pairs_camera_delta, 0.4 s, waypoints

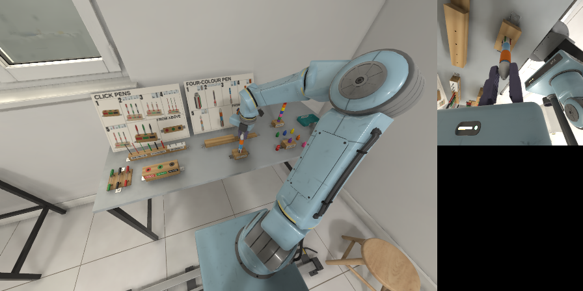R 120 -43 675, -1 69 73, 82 42 -39, 19. Camera 610, 0 -68 -73

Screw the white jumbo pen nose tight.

position x=-7 y=+4 z=-2 rotation rx=-0.6 ry=+34.7 rz=+36.9 grip=-19
